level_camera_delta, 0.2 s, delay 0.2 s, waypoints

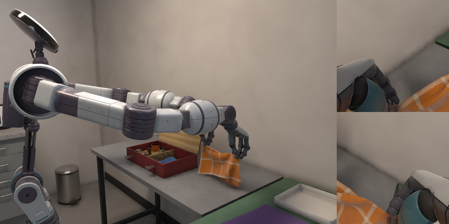R 330 472 1341, 0 100 -1, 85 1 53, 0, tips 22 52 151, 29 68 154, 6 66 153. L 203 468 1554, 0 100 1, -84 0 -54, 0, tips 20 -51 151, 29 -66 154, 6 -65 152. Base. Camera 1493, 0 18 98, 100 3 0

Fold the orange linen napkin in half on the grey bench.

R460550480499499499501t502515494i500488495m500498498 L460550480500500500500t503485494i500512495m500502499 B500500500
